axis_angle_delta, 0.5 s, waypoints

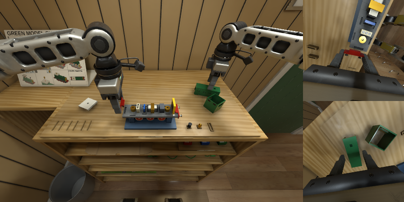R 553 -276 80, 0 -1 -100, -94 34 0, 54. L 399 116 104, 0 0 -100, -100 -7 -1, 55. Base. Head 0 45. Camera 122 0 394, 71 0 -71, 0 -100 0

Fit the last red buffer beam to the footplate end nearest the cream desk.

right position: 0.0 0.0 0.1
left position: -1.0 -0.2 -0.1; rotation: -0.03 0.17 -0.98 3.8; gripper: 5.0
base: 0.0 0.0 0.0
